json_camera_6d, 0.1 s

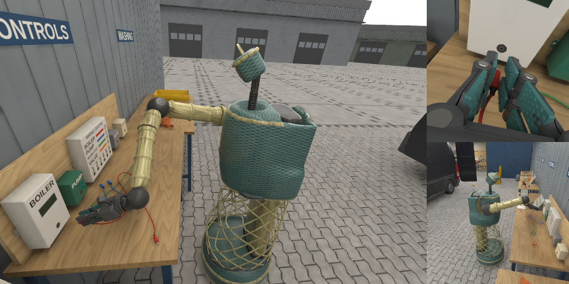R -514 305 766, -93 36 4, -14 -47 87, 14. Base. Camera 753, 6 -88 -47
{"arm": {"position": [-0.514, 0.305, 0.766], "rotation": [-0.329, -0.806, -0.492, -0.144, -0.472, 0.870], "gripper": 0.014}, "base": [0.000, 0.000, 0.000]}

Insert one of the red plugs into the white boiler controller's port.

{"arm": {"position": [-0.526, 0.313, 0.770], "rotation": [-0.312, -0.819, -0.482, -0.102, -0.476, 0.874], "gripper": 0.007}, "base": [0.000, 0.000, 0.000]}
